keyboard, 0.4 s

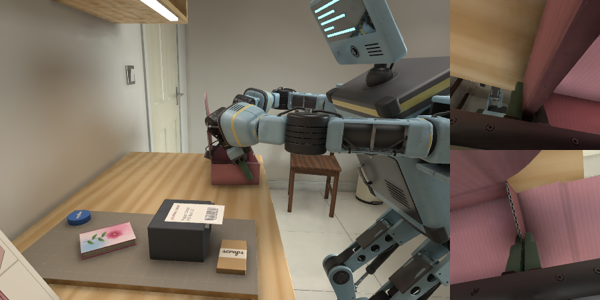R 28 339 1091, -23 97 -2, -3 1 100, 2. L 85 342 854, 48 88 1, -3 0 100, 9. Base. Camera 1228, 0 29 96, 100 -1 0

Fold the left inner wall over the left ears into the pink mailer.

R> z10 L> x2
